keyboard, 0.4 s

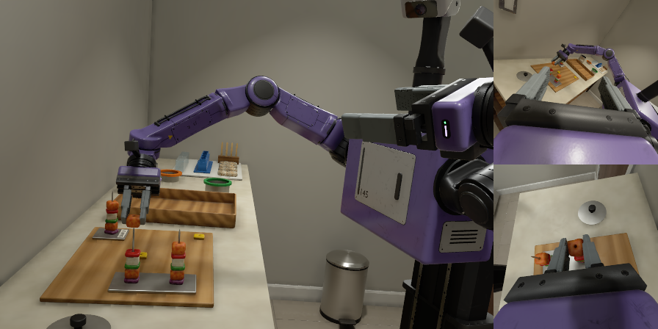R -223 310 918, 8 66 -75, -99 0 -11, 28. L 164 22 527, -59 9 80, 74 -33 59, 94. Base. Camera 481, 2 19 98, 100 -8 0

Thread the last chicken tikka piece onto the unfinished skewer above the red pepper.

R> f36 x4
